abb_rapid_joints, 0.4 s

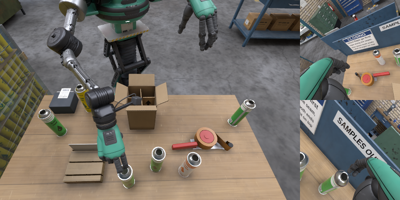R joints 66 36 -52 51 45 -60 27, 683 -367 257, -1 1 -100, 96 -27 -1, 68, tips 15 5 125, 24 88 126, 7 89 125, -10 40 66, -21 39 59. L joints 91 12 -59 80 50 -101 54, 553 -7 521, 0 0 -100, -100 0 0, 96, tips 15 12 123, 21 -106 124, 4 -106 125, -13 -107 122, -28 -104 102. Torso joints 374. Base. Camera 876 -387 784, -51 35 -78, 53 84 3
T_ROB_R: MoveAbsJ [65.9,35.6,-51.8,51.0,44.8,-60.2,26.6], vmax, fine, tool0;
T_ROB_R: g_MoveTo 68.1;
T_ROB_R: Set_thumb [15.1,5.3,124.5];
T_ROB_R: Set_index [23.7,88.4,125.8];
T_ROB_R: Set_middle [6.5,88.5,125.2];
T_ROB_R: Set_ring [-9.5,40.0,65.5];
T_ROB_R: Set_little [-21.4,38.9,59.5];
T_ROB_L: MoveAbsJ [91.5,12.0,-59.4,79.9,50.2,-101.3,53.9], vmax, fine, tool0;
T_ROB_L: g_MoveTo 96.0;
T_ROB_L: Set_thumb [15.1,12.0,123.1];
T_ROB_L: Set_index [21.1,-105.7,124.2];
T_ROB_L: Set_middle [4.0,-106.3,125.3];
T_ROB_L: Set_ring [-12.5,-106.9,121.6];
T_ROB_L: Set_little [-28.1,-104.4,102.2];
Set_torso [373.5];
Set_base [0.0,0.0,0.0];

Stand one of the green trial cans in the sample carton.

T_ROB_R: MoveAbsJ [66.4,34.5,-51.9,48.6,44.8,-58.9,25.3], vmax, fine, tool0;
T_ROB_R: Set_thumb [14.7,5.3,124.5];
T_ROB_R: Set_index [23.7,88.6,125.8];
T_ROB_R: Set_middle [6.5,88.7,125.2];
T_ROB_R: Set_ring [-9.5,40.1,65.6];
T_ROB_R: Set_little [-21.2,38.9,59.5];
